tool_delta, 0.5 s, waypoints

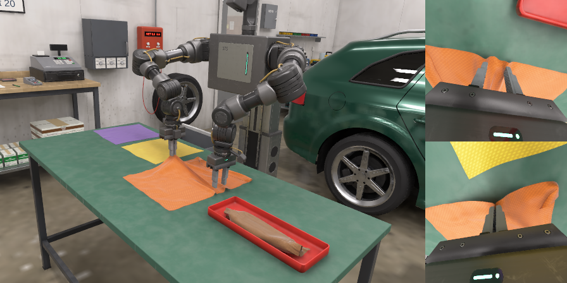R -153 522 1400, 3 100 -4, 75 0 66, 3. L 53 548 1164, -3 100 4, -75 0 -66, 37. Base. Camera 1389, 2 31 95, 100 -5 0

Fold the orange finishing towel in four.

R500500500500500500503 L501500528500500500500 B500500500
